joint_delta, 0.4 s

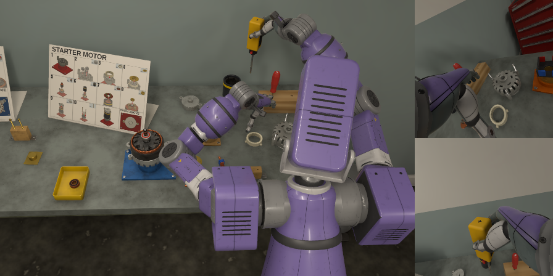R joints 126 9 -53 70 46 -76 84, 690 60 428, 33 63 -71, 93 -34 13, 34, tips 24 28 127, 21 79 127, 3 75 128, -13 71 123. L joints 91 30 -49 105 57 -79 17, 560 29 144, 5 -5 -100, -74 67 -7, 96, tips 15 32 111, 21 -125 111, 4 -126 112, -12 -126 108. Torso joints 380. Base. Camera -467 290 1151, 68 -4 -73, -4 -100 2

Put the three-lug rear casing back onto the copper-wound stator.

R500501500501500500500485t495540484i500484498m501486497r501489498 L511355443379413549512500t500500500i500500499m500500500r500499500 B500500500
